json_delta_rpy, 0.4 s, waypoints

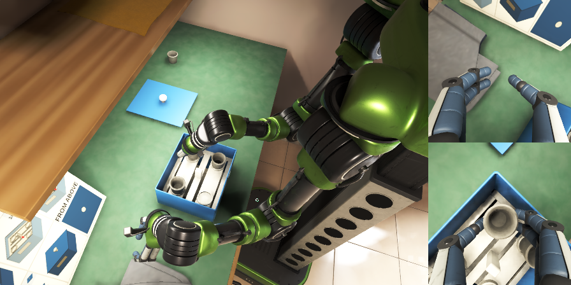R 446 130 97, 23 -33 -92, -54 -83 16, 42, tips 0 -29 145, 12 31 146, -12 28 146. L 398 498 141, 36 31 -88, 64 -77 -1, 30, tips 0 24 145, 12 -23 147, -12 -23 146. Base. Camera 183 618 934, 21 -54 -81, -88 -47 9

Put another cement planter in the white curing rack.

{"right": {"position": {"x": 0.3, "y": 0.4, "z": -8.3}, "grip": 0.21, "thumb": {"thumb_x": 0.0, "thumb_y": 16.4, "thumb_z": -4.5}, "index": {"index_x": 0.0, "index_y": -14.7, "index_z": -3.0}, "middle": {"middle_x": 0.0, "middle_y": -12.7, "middle_z": -2.9}}, "left": {"position": {"x": 0.0, "y": -0.1, "z": 0.1}, "rotation": {"roll": 0.1, "pitch": 0.0, "yaw": 0.0}, "thumb": {"thumb_x": 0.0, "thumb_y": -0.4, "thumb_z": 0.0}, "index": {"index_x": 0.0, "index_y": 0.0, "index_z": -0.1}, "middle": {"middle_x": 0.0, "middle_y": 0.8, "middle_z": -0.1}}, "base": {"forward": -0.1, "left": 0.1, "turn_left": 0.0}}
